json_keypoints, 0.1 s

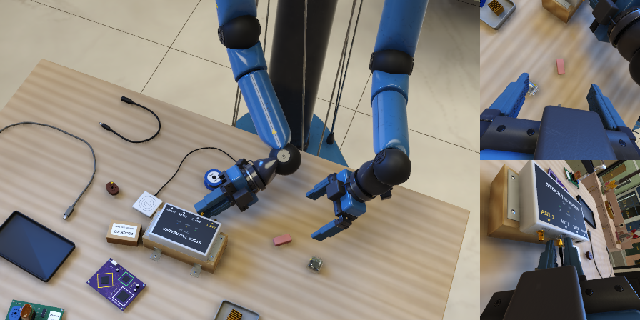R 565 -139 59, 58 -73 -36, -9 -50 86, 15. L 557 116 125, 15 -56 -82, -97 -25 -1, 94. Base. Camera 1398 35 1495, -57 -7 -82, -19 98 5
{"right": {"points": [495.5, -51.4, 102.5, 566.8, -129.9, 43.6, 563.6, -147.7, 74.0]}, "left": {"points": [539.3, 182.9, 223.3, 502.2, 101.8, 124.9, 612.5, 130.6, 125.5]}, "base": [0.0, 0.0, 0.000]}

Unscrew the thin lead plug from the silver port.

{"right": {"points": [492.9, -61.5, 114.9, 567.2, -125.0, 42.1, 562.0, -153.0, 73.5]}, "left": {"points": [539.0, 182.9, 223.7, 501.9, 101.8, 125.2, 612.1, 130.6, 125.9]}, "base": [-0.1, -0.1, 0.000]}
